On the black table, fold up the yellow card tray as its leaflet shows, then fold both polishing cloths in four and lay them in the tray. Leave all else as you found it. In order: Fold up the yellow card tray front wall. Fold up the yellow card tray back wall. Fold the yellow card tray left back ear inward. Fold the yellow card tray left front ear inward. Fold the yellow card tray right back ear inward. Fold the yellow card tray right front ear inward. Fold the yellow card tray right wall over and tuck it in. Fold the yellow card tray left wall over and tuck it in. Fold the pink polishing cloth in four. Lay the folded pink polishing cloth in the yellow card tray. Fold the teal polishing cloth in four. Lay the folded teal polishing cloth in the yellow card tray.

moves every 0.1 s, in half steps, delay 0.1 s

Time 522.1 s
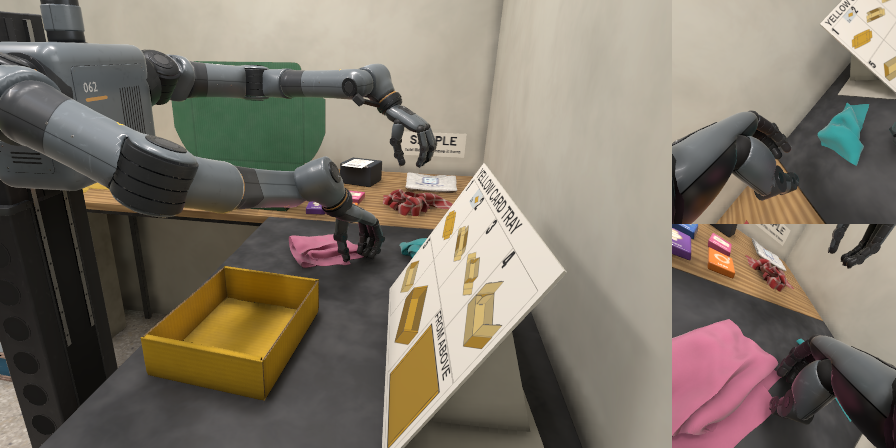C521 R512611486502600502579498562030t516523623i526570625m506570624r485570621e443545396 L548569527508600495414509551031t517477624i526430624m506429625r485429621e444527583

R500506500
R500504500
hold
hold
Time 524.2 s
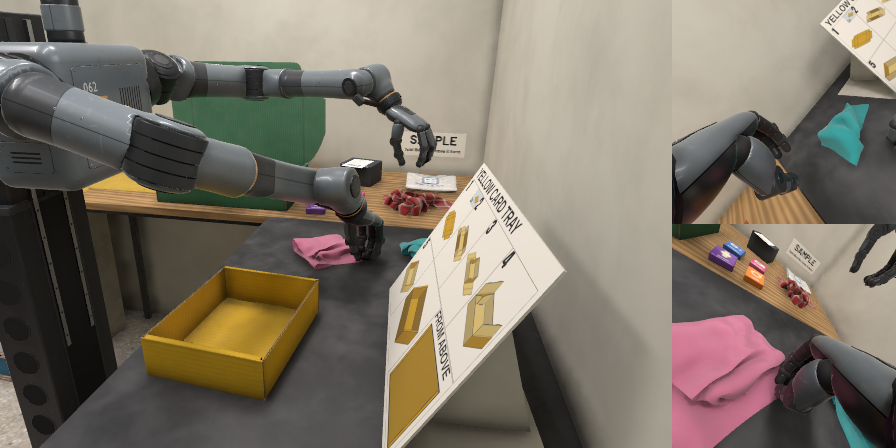C521 R515612487502600504551495586000t518541621i524555623m506557624r487556621e447537400 L548569527508600495414509551031t517477624i526430624m506429625r485429621e444527583

Rt500499500i500500501m500499500r500497500
Rt500501500i500499500
Rm500499500
Rt500498501
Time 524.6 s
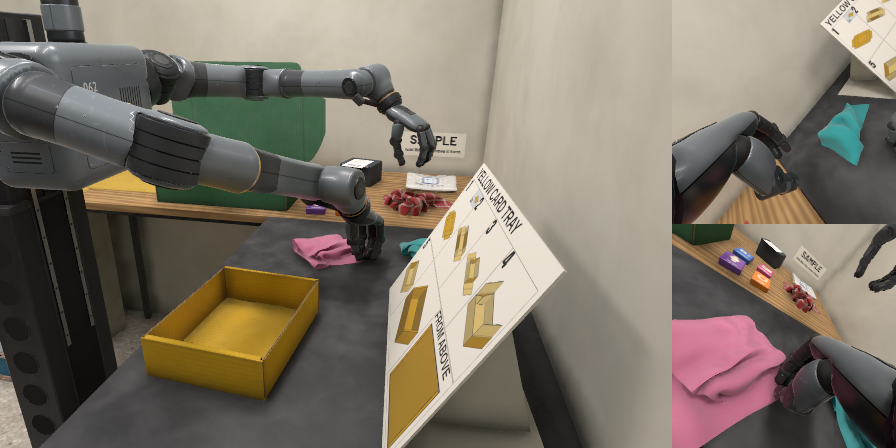C521 R516612487502600504549495587000t518539622i524556624m506556624r487553621e447537401 L548568527508600495414509551031t517477624i526430624m506429625r485429621e444527583

R500498500i500501500
R500494500t499497501
R500488500t499497501
R500482500t499496501i500503501m500503501r499506500
hold
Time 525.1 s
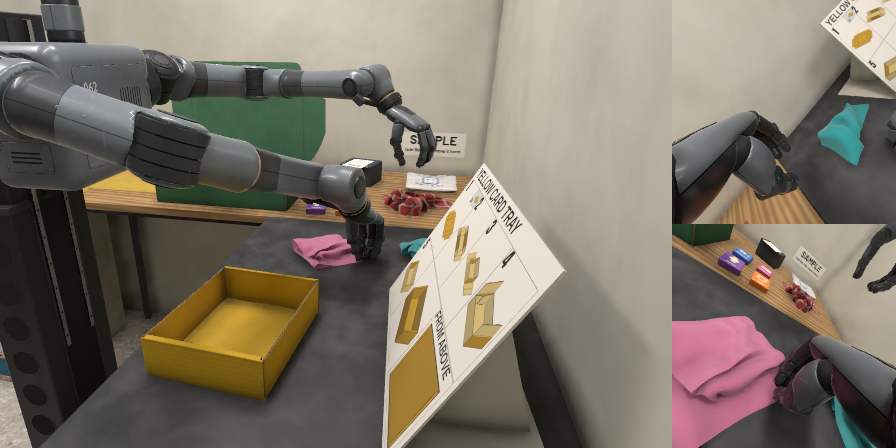C521 R516611487502600504549495587004t517536623i524557624m506556624r487553621e447536400 L548569527507600495414509551031t517477624i526430624m506429625r485429621e444527583

Rr499506500
hold
hold
hold
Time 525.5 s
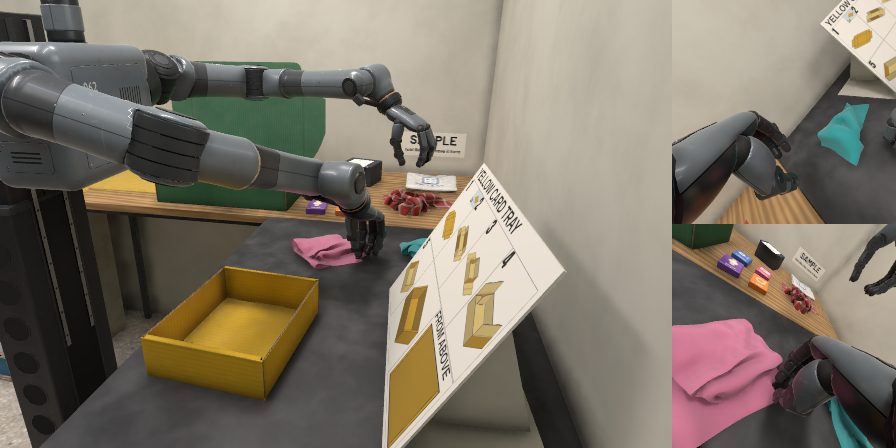C521 R516610487502600504549495587009t516534623i525560625m506559625r486560621e447536400 L548569527508600495414509551031t517477624i526430624m506429625r485429621e444527583

R493492495500506500500t500497500i500502500m500503500r500503500 L493504497502506501500t500503500i500497500m500497500r500497500
R488484491500512500500t500492500i501508500m500509500r499508500 L488510493502512501500t500508500i501492500m500492500r499492500
R487480489499514502500t500487500i501513500m500512500r499512500 L484514492501516503500t500514500i501487500m500487500r499489500
R487482489497514501500t500484500i502516500m500515500r499515500e495484479 L485514490501516503500t500517500i502484500m500485500r499487500
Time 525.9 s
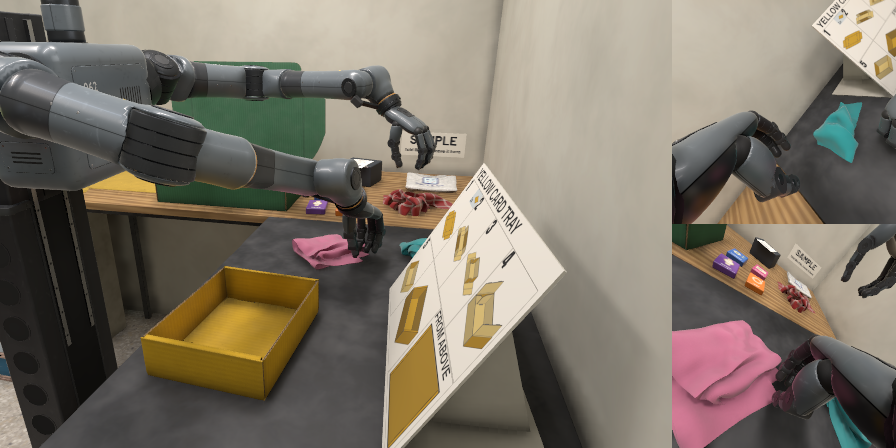C521 R514607486502600504555496583024t516527623i525567625m506567625r486567621e446534396 L546570526506600496418508557046t517484624i526422625m506421625r485422621e444527583

R486484491497516501500t500482500i502517500m500517500r498517500 L484516492501516503500t500518500i502483500m500483500r499484500
R486486491497516501500t500482500i502517500m500518500r499513501 L484518492503516503500t500517500i502483500m500482500r499484499
R485488488499516504500t500482500i502517500m500517500r499516500 L482518491503518503500t501515499i501487500m500482500r498482500
R485488490499514504500t501485501i501515500m500518500r499516499 L481518489503518503500t500511498r499489500
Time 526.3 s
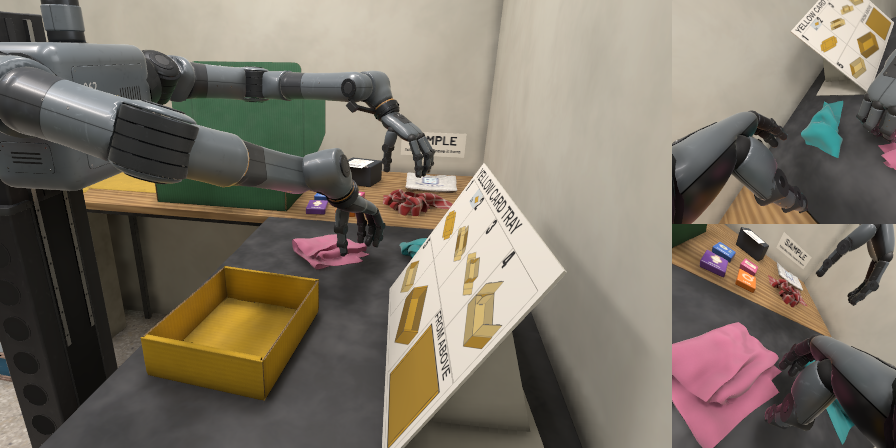C521 R511604483501600502565498576068t516504624i527590625m506589625r484587622e445533392 L543574524504600497426505567092t517507624i529399625m506399625r483401621e444528583

R486492491497516501500t501483498i502516498m500517499r498520499 L483520489502516501500t500506498i501495498m500494499r499494500
R486496492497516501500m500512500 L483520489502516501500r500497500
R486498492497516501500t500493498m500506500 L481522489503518503500
R488500491497516501500i500502500 L482522487503518503500
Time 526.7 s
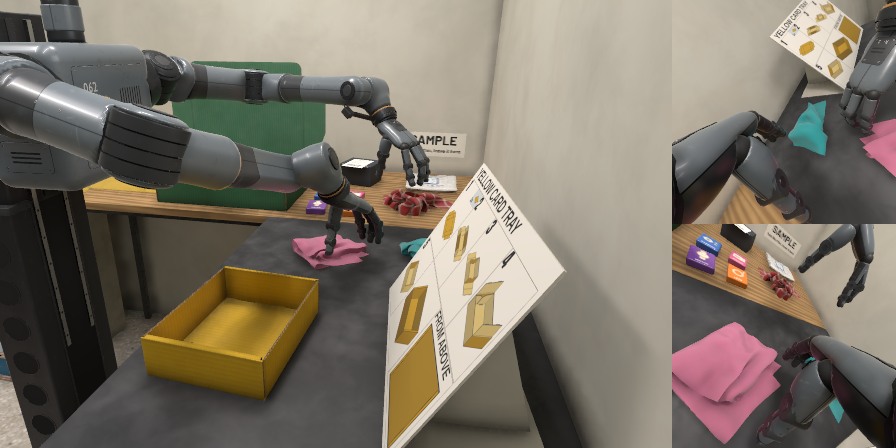C521 R508603482500600500573500568096t517488622i529605623m506606625r482606621e444534390 L539579522502600498435503576096t517513622i529398625m506393624r482393621e444530582

R488500491499516502500 L482524487503516503500
R486500491500514500500 L482522487501516503500
R486502492498514499500 L479522488501516503500
R488502493497516501500e499500497 L481522489502516501500
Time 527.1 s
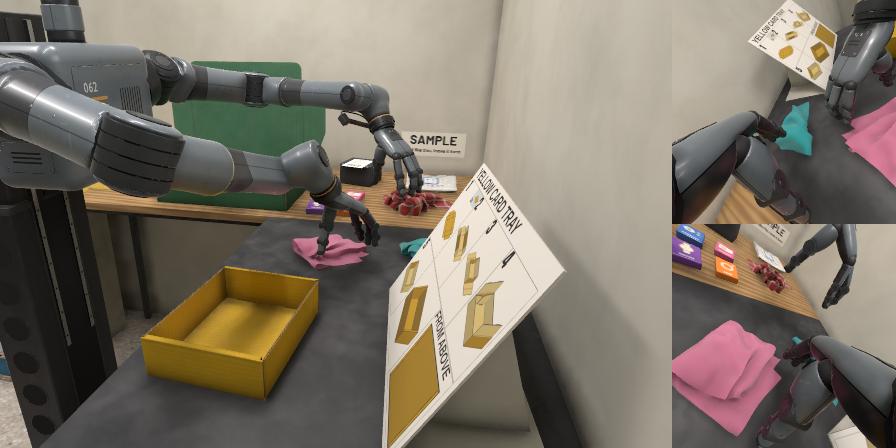C521 R505603480500600499581501559096t517487622i529606623m506607625r482607621e442536388 L535584519500600500445500583096t517513622i529398625m506393624r482393621e444532582

R488500493497516501500 L482524487503516499500
R490500492498516499500 L480526486503516499500
R489500494498514499500 L480526486503516499500
R488500493499514502500 L480526486503516499500
